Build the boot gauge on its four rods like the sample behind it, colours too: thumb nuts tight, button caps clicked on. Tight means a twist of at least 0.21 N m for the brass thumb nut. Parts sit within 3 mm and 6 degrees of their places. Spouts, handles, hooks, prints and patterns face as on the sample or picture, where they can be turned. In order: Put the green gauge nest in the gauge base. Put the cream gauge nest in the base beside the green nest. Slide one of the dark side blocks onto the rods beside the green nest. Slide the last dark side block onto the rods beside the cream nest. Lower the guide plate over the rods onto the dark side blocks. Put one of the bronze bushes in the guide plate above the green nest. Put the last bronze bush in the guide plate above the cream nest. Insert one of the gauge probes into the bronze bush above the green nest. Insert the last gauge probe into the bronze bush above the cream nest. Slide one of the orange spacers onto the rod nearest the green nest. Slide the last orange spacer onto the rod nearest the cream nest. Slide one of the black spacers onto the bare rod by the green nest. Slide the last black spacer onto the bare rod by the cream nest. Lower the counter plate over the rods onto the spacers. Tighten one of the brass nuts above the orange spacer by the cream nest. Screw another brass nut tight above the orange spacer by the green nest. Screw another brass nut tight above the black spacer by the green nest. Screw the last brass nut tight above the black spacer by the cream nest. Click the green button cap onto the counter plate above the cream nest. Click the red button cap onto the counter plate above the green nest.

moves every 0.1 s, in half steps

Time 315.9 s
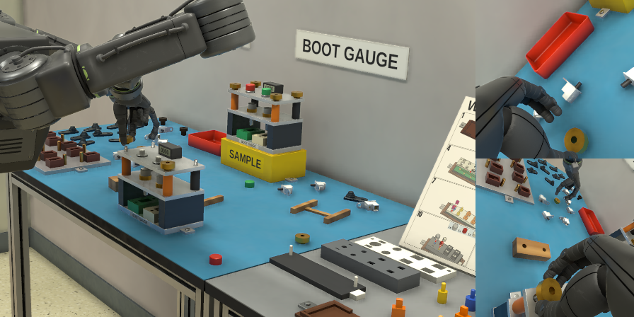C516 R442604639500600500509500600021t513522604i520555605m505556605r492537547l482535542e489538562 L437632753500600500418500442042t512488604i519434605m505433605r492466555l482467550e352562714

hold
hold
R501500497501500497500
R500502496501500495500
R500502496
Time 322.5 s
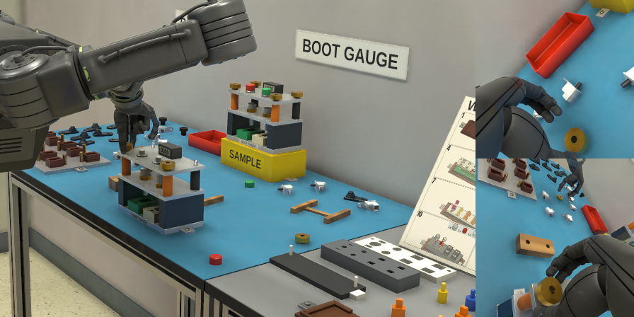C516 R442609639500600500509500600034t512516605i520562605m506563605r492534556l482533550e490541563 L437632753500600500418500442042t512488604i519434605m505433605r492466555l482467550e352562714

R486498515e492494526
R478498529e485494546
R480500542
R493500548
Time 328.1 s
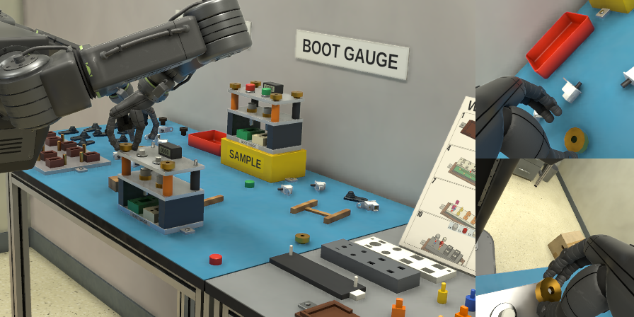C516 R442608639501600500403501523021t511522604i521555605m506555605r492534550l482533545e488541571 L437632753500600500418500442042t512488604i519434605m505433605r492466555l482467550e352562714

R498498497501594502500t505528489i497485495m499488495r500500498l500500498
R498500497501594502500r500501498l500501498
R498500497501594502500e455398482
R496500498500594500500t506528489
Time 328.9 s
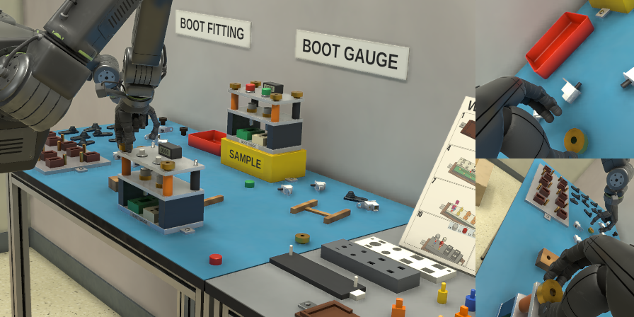C516 R441608639499600499474500597020t509522604i519554605m505555604r491535547l482535543e462506573 L437632753500600500418500442042t512488604i519434605m505433605r492466555l482467550e352562714

R501500497501596497500
R502500496500592496500t509529488i499487495r500501499
R502500496501570497500
hold
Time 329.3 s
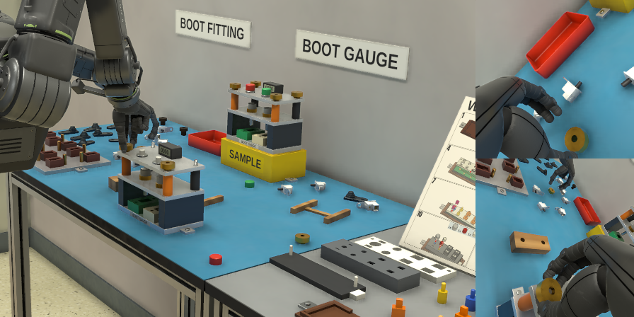C516 R442608639500600500522500598020t510523604i521555605m505556605r491536547l482535543e430498585 L437632753500600500418500442042t512488604i519434605m505433605r492466555l482467550e352562714

hold
hold
hold
hold
Rt506527489i496485495m500487495
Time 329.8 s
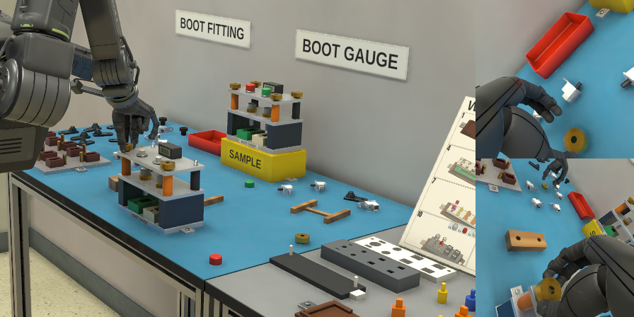C516 R442608639500600500525500597020t511523604i522555605m505556605r491536547l482535543e426498586 L437632753500600500418500442042t512488604i519434605m505433605r492466555l482467550e353562714

Rt503514496i498492498m500493498
R497498499500502500500t500501500i501500500m499500500
Rt500499500i501501500m500501500
Rt500499500i500502500m500502500
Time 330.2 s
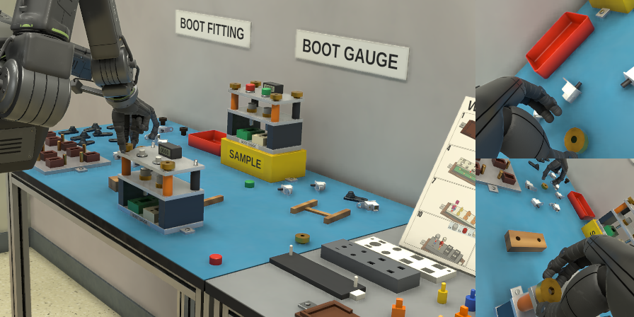C516 R442608639500600500526500597023t511520604i522556605m504557605r491536547l482535543e425498586 L437632753500600500418500442042t512488604i519434605m505433605r492466555l482467550e352562714

Rt501499500i500502500m500502500
Rt501499500i500503500m500503500
Rt501493500i500507500m500508500r500499503l500500501
Rt502492500i499506500m500506500l501498503
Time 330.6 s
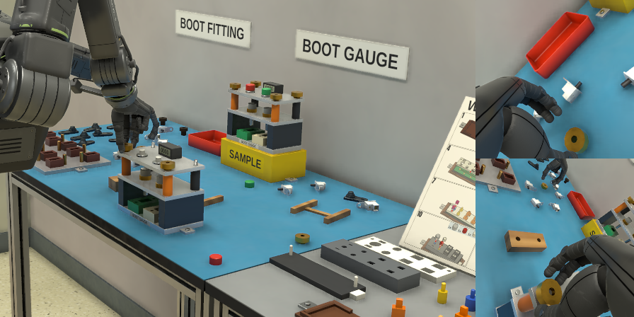C516 R442608639500600500526500597034t512516604i522562605m505563605r491535548l482535544e425498586 L437632753500600500418500442042t512488604i519434605m505433605r492466555l482467550e352562714

R501500497t501495500r500499506l500498504
Rt501499500i499502500m501501500r500499504l500499502
Rt500501500i499501500r500500503l500500501
Rr500500502l500500501
hold
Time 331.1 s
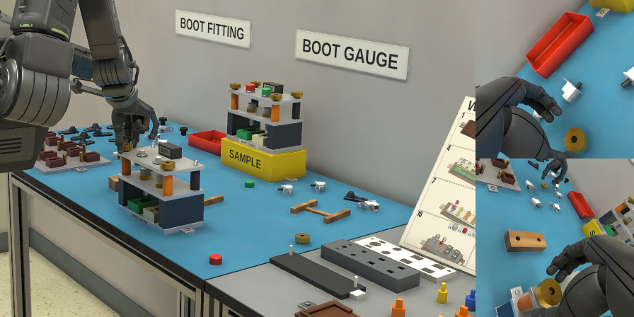C516 R442608639500600500526500597039t513514604i520564605m506565605r492534554l482533548e425498586 L437632753500600500418500442042t512488604i519434605m505433605r492466555l482467550e352562714

Rr500500502l500500501
Rl501500501
Rl501500501
Rr500499501l500500501
Rl500500501
Rl500500501
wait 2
R499484498500498500500
R501472497500492500500
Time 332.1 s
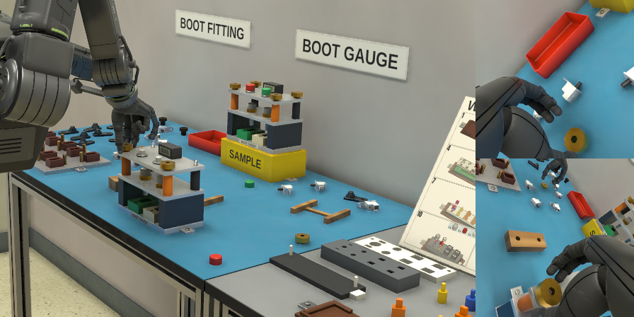C516 R442608639500600500526500597039t513514604i520565605m506565605r492533556l482533549e425498586 L437632753500600500418500442042t512488604i519434605m505433605r492466555l482467550e352562714

R498470497500462500500e587488447
R498478497500428500500e663510430
R498488497500400500500
R502496496501390502500
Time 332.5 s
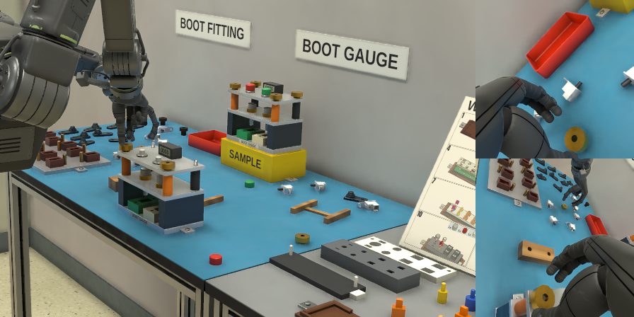C516 R441604639500600499501501600039t513514604i520565605m506565605r492533556l482533550e445498576 L437632753500600500418500442042t512488604i519434605m505433605r492466555l482467550e353562714

R503498498502388499500
R508498498502388499500
R510498497502388499500e666702455
R510498497502388499500e609678492
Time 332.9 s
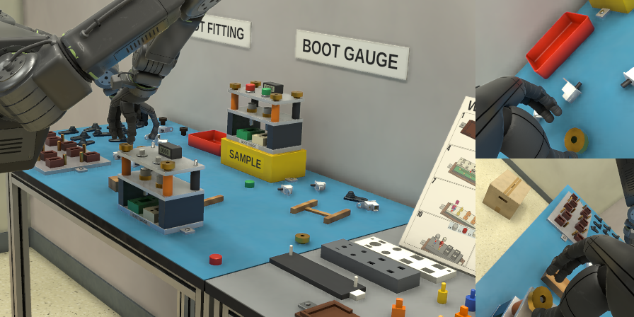C516 R441604639501600499434501575039t513514604i520565605m506565605r492533556l482533550e482524563 L437632753500600500418500442042t512488604i519434605m505433605r492466555l482467550e352562714

R505498497501386502500e558636528
R501498497501386502500
R498498497499386503500e506576573
R498500497501386502500e488542582
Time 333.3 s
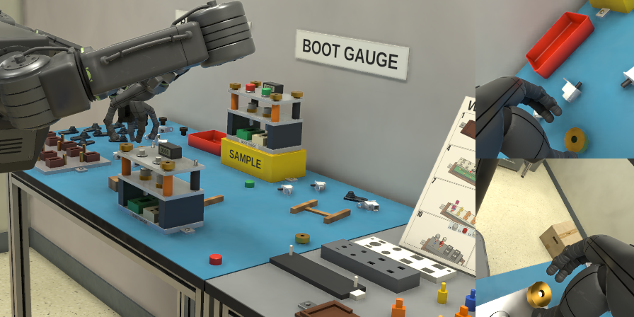C516 R442604639501600500402501521039t513514604i520565605m506565605r492533556l482533550e489544569 L437632753500600500418500442042t512488604i519434605m505433605r492466555l482467550e352562714

R498502497501386502500
R498506497500390500500e464502589
R496506498500422500500e467488566
R498502497499456498500
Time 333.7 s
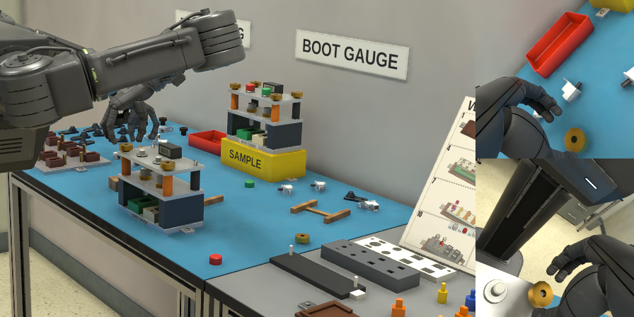C516 R442605639499600501408500461039t513514604i520565605m506565605r492533556l482533550e485546582 L437632753500600500418500442042t512488604i519434605m505433605r492466555l482467550e352562714

hold
hold
hold
R499500498
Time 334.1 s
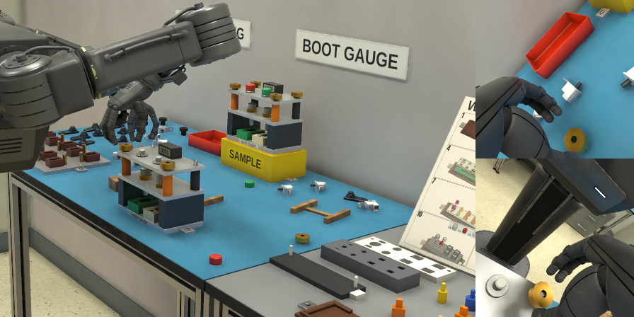C516 R442605639500600500411500455039t513514604i520565605m506565605r492533556l482533550e484545584 L437632753500600500418500442042t512488604i519434605m505433605r492466555l482467550e352562714

R499504498
R499510498
R498516497t500505500i500495500m500495500
R500518496
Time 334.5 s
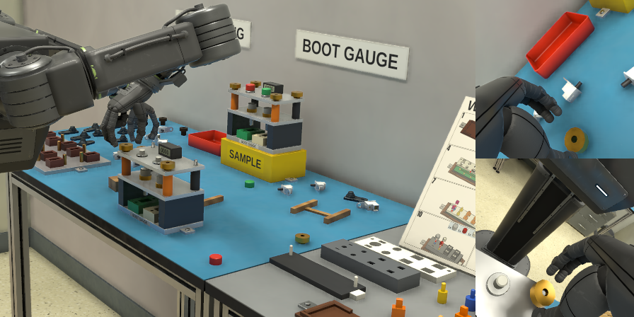C516 R442606639500600500411500455037t513515605i520564605m506564605r492533556l482533550e484545584 L437632753500600500418500442042t512488604i519434605m505433605r492466555l482467550e352562714

R498516497t500505500i500495500m500495500
Rt500504500i500495500m500495500
Rt500504500i500495500m500495500
Rt500504500i500495500m500495500
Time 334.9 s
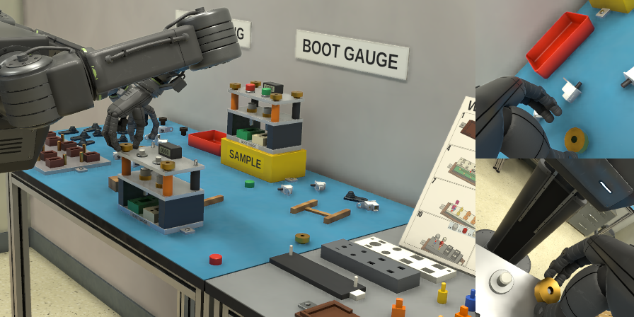C516 R442608639500600500411500455025t513520605i520557605m506557605r492533556l482533550e484547584 L437632753500600500418500442042t512488604i519434605m505433605r492466555l482467550e352562714

Rt500499500i500499500m500495500
Rt501511497i499495498m499496498r500500499
R501500497500516500500t502522493i498490497m499491496r500500497l501500498
R501500497500544500500t503530488i498486495m499487494e512490470
R501500497500570500500
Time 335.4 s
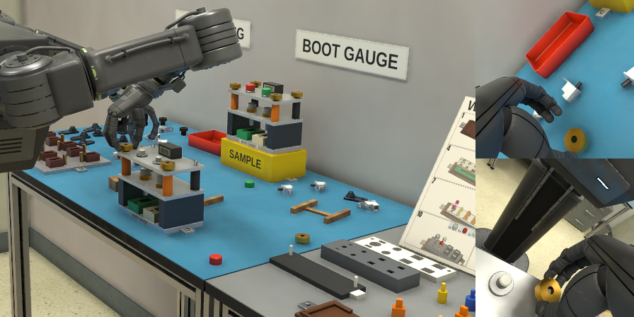C516 R442608639500600500407500462021t512522604i520555605m505555605r492533554l482533548e485546583 L437632753500600500418500442042t512488604i519434605m505433605r492466555l482467550e352562714

R501498497501584502500i498485495m500487494r500500498l500500498
R499498498501590502500t505528489r500500498
R499498498501592502500r500500498l500500498
R499498498500576500500
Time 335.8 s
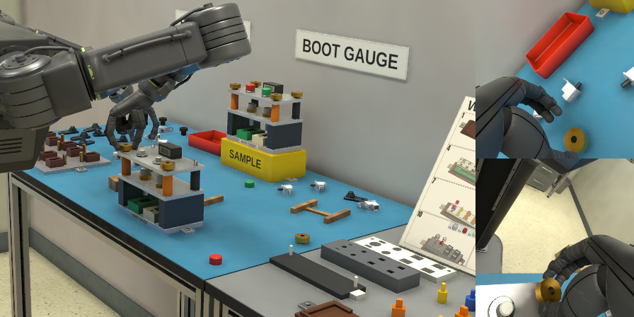C516 R442608639500600500401500511020t509523604i521554605m506555605r492533552l482533546e488543572 L437632753500600500418500442042t512488604i519434605m505433605r492466555l482467550e352562714

R499498498500548500500t508528489m498486494r500500498l500501498
hold
Rt512528489m499485494r500500498l500501498
hold
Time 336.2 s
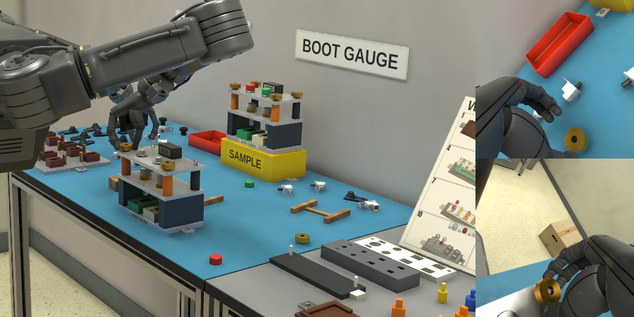C516 R442608639500600500405500531019t508523604i521554605m504554605r492533549l482534544e488541568 L437632753500600500418500442042t512488604i519434605m505433605r492466555l482467550e352562714

hold
R500498496502530499500i497485495m499488495r500501499l500501499
R499498494502558499500t511529488
R499498494500582500500
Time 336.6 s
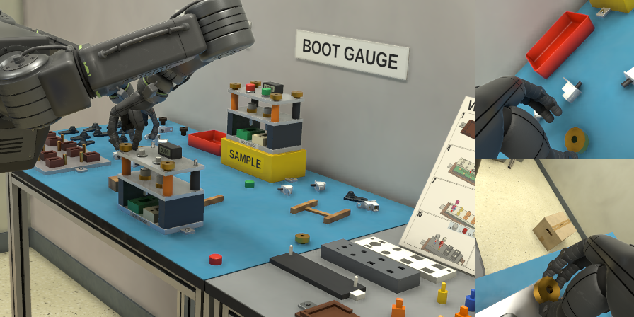C516 R442608639501600500410501543018t509523604i522555605m504553605r492534548l482535543e488539566 L437632753500600500418500442042t512488604i519434605m505433605r492466555l482467550e352562714

R499498494501586502500e461408481
R497498495501572502500t514528488i496484494r500501499
R497498495500554500500
R497498495500540500500
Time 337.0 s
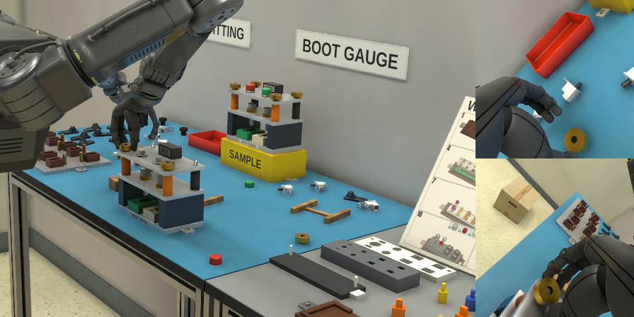C516 R442608639500600500435500576018t506523603i522554605m504553605r492535547l482535543e482525564 L437632753500600500418500442042t512488604i519434605m505433605r492466555l482467550e352562714

R497498495500534500500t517529488r499501500
R498498497500492500500e512518497
Rt519529488i496484494
hold
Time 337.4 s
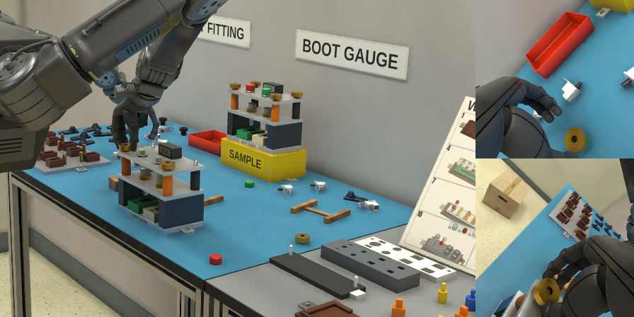C516 R442608639500600500438500579018t507523604i521554605m504553604r491536547l482535543e481523565 L437632753500600500418500442042t512488604i519434605m505433605r492466555l482467550e352562714

hold
hold
R497500495500514500500t518530487i496483493
R497500495500528500500
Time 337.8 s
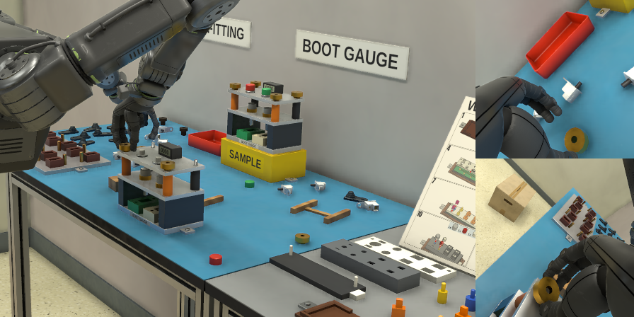C516 R442608639500600500437500578018t508523604i521555605m504553604r491536547l482535543e481524564 L437632753500600500418500442042t512488604i519434605m505433605r492466555l482467550e352562714

R495500496500538500500
R493500492500540500500i497482493m500493496
R492498491499530498500m501495498
R490498492499518498500
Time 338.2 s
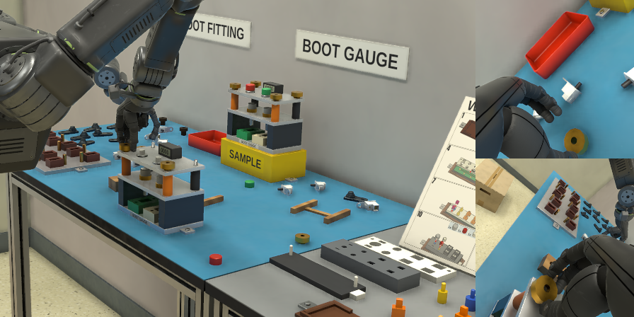C516 R443608640500600501454499589016t508524604i519555605m504549603r491536547l482535543e472514568 L437633753500600500418500442042t512488604i519434605m505433605r492466555l482467550e352562714

hold
hold
hold
hold
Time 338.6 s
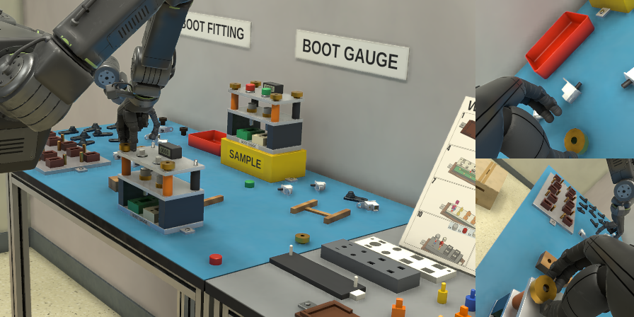C516 R443608640500600501457500590016t508524604i519555605m505549603r491536547l482535543e470512569 L437633753500600500418500442042t512488604i519434605m505433605r492466555l482467550e352562714

R485500490498522501500t518534482i498479492m499492496
R482500490498544501500t518535481i498478491m499491495
R481500488497562499500t508533483i500482493m499489494
R481498491499570498500e350438565
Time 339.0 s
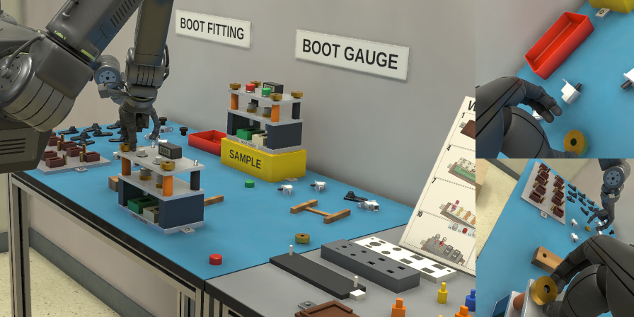C516 R443609640499600500474500597012t504527602i514554605m504549603r491536547l482535543e457504575 L438633753500600500418500442042t512488604i519434605m505433605r492466555l482467550e352562714

R482498490499572498500t512531485e353456561
R485500490499568498500e352472557
R485498490499550498500t517525489
hold
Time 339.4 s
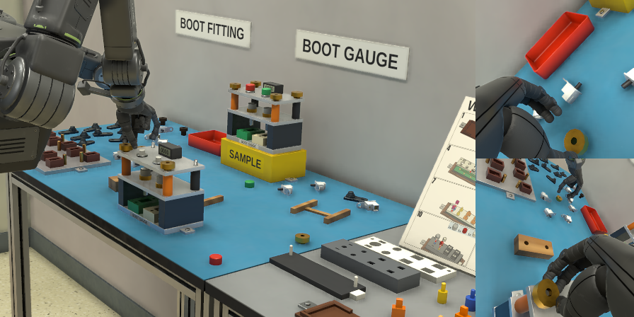C516 R443608640500600500512500599002t497536598i521552604m504550603r491536547l482535543e434498583 L438633753500600500418500442042t512488604i519434605m505433605r492466555l482467550e352562714

hold
Rt517516493i496482494m500484493
hold
hold
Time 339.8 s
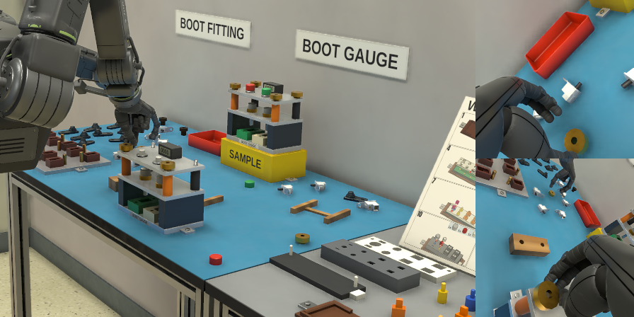C516 R442608640500600501517499599000t500547595i516550605m503549604r491536547l482535543e431498584 L437633753500600500418500442042t512488604i519434605m505433605r492466555l482467550e352562714

R493498488t512510496i501483493m501486493l500500501 L494508494
R503494485t507496503i503491496m501491495r500499503l501499503 L497518490
R507484484t502480509i503502500m501500499r500498507l501498505 L498528489
R505474485t503477510i501505501m500500499r500500505l501498505 L500532493t500497500i500502500m500503500
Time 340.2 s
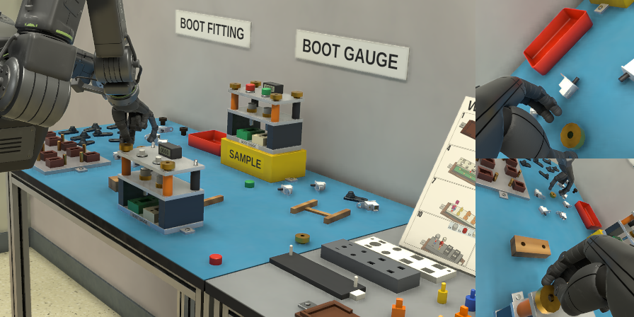C516 R441607640500600500516500599000t509550595i520548605m505552606r491535549l482535544e431497583 L436635753500600500418500442042t512488604i519434605m505433605r492466555l482467550e352563714

R503474489t503470509i500509501m500505499r500500502l500499502 L500526496t500495500i500505500m500505500
R500480493t504473504i500514500m500510499r500500502l500500501 L500520496t500495500m500505500
Rt502483501m500512499r500499503l500500501 L499512498t500495500i500504500m500505500
Rt500492500i500507500m500507500r500500502 Lt500496500i500504500m500505500
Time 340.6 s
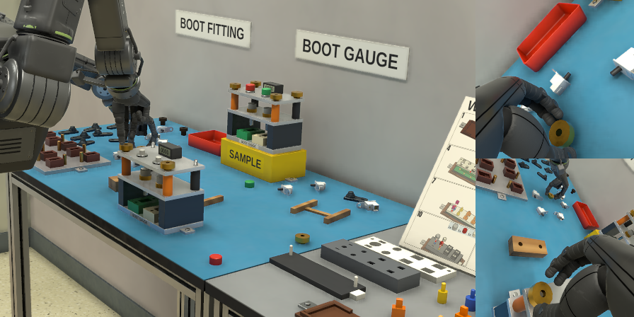C516 R442604639500600500516500599035t513515605i520563605m505562605r491534554l482533548e431496579 L437639752500600500418500442032t512483604i519438605m505439605r492466555l482467550e354564714

Rt500499500r500500501l500500501 Lt500496500i500504500m500505500
Rl500500501 Lt500496500i500504500m500505500
Lt500496500i500504500m500505500
R500496496 Lt500501500i500504500m500500499
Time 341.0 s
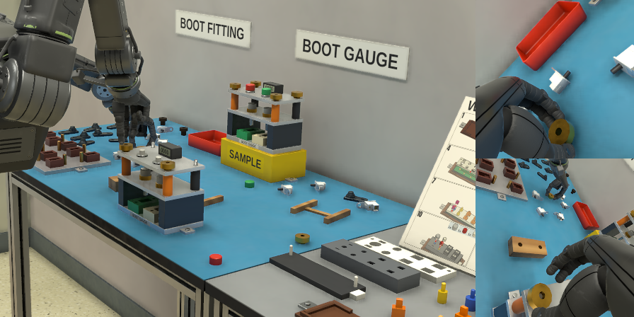C516 R442604639500600500516500599038t513514605i520565606m505565605r491534555l482533550e431495579 L437640753500600500418500442024t512480605i520443605m505443606r492466555l482467550e354564714

R498488497 Lt500497499i500501500m500502499
R499478498 Lt501489497i500503499m500505498r500500499l500500499
R499476498 L498494497t502482495i499505498m500508497r500500497l500500498
R499480498 L500490496t501486497m500506498
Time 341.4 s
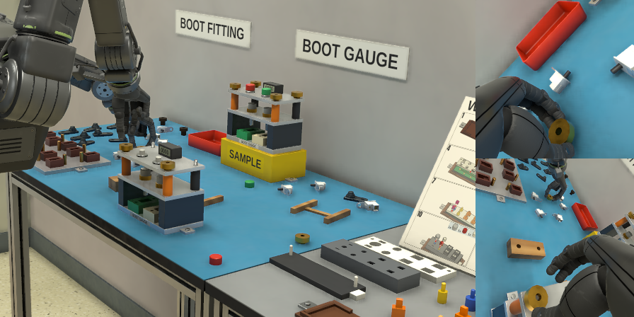C516 R442601639500600500516500599038t513514605i520565606m505565605r491534555l482533550e431494577 L437640753500600500418500442022t512479604i520443605m505444605r492466555l482467549e354564714

R500488496 L501486497m499507498l501500498
L501484497r500500498l501500498
R501496497 L499476498r500500498
L499464498i500506499r500500498l500500498
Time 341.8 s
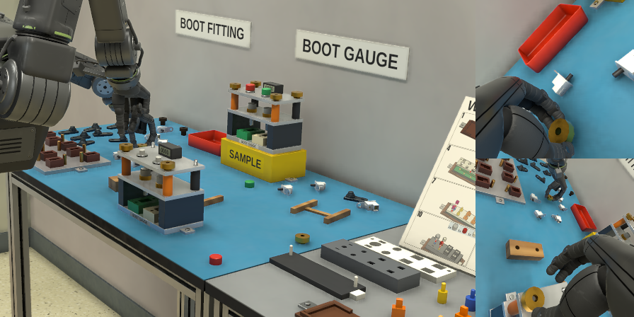C516 R442600639500600500516500599038t513514605i520565606m505565605r491534555l482533550e431494575 L437637753500600500418500443022t513478604i519443605m505444605r492466551l483467546e353564714

R499498498 L499442498t501487497r500500498l500500498
L498428497r500500498
L500430496r500499498l500500498
L500446496t501485496i499507498m500508497
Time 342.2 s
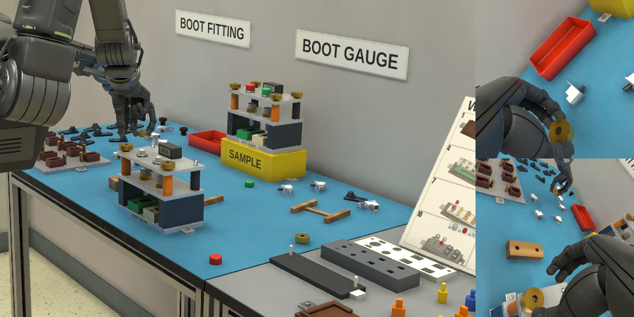C516 R442599639500600500516500599038t513514605i520565606m505565605r491534555l482533550e431494575 L437628753500600500418500442021t513478604i520443605m505444605r492466549l482467544e350561713

L500468496t501483495i498508498m500509497l500499499e500488500
L501484497r500499499e502488499
hold
Ll500499499
